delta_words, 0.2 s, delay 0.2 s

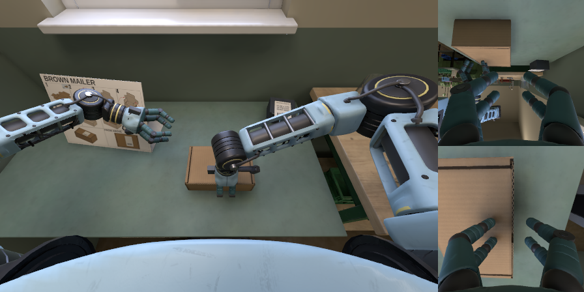R 22 515 186, 1 100 4, -1 4 -100, 48, tips 18 -32 131, 19 32 131, -19 32 131, -19 -33 131. L -177 426 340, 86 50 0, 1 0 100, 40, tips 18 28 131, 19 -28 131, -19 -28 131, -19 28 131. Base. Head 0 57. Camera 609, 0 84 54, 100 0 0

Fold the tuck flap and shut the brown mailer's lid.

R up 50 near 1 tipaway 0 open 1t500500500i500500500m500500500r500500500 L right 0 open 1t500500500i500500500m500501500r500500500 B500500500 E500500
